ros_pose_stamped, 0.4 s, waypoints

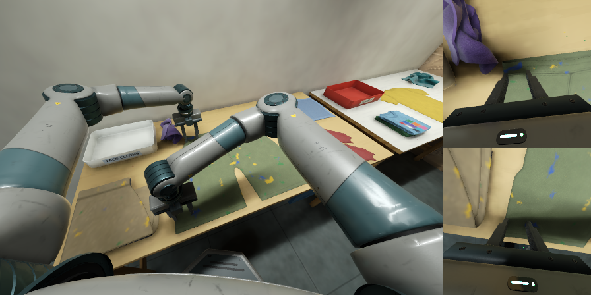R 305 168 829, 0 0 -100, 45 -89 0, 50. L 700 225 829, 0 0 -100, 45 -89 0, 50. Base. Head 5 48. Camera 135 9 1405, 66 6 -75, 9 -100 0
right_pose: {position: {x: 0.3049, y: 0.1676, z: 0.8291}, orientation: {x: -0.973, y: -0.230, z: -0.002, w: 0.001}}
right_gripper: {position: 0.0496}
left_pose: {position: {x: 0.6995, y: 0.2253, z: 0.8291}, orientation: {x: -0.973, y: -0.233, z: 0.000, w: 0.001}}
left_gripper: {position: 0.0498}
base: {forward: 0.0000, left: 0.0000, turn_left: 0.000}
head: {pan: 0.089, tilt: 0.838}

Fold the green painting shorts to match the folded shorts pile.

right_pose: {position: {x: 0.3048, y: 0.1680, z: 0.8150}, orientation: {x: -0.973, y: -0.231, z: -0.002, w: 0.002}}
left_pose: {position: {x: 0.7004, y: 0.2256, z: 0.8144}, orientation: {x: -0.973, y: -0.233, z: 0.002, w: -0.004}}
base: {forward: -0.0001, left: -0.0002, turn_left: 0.000}
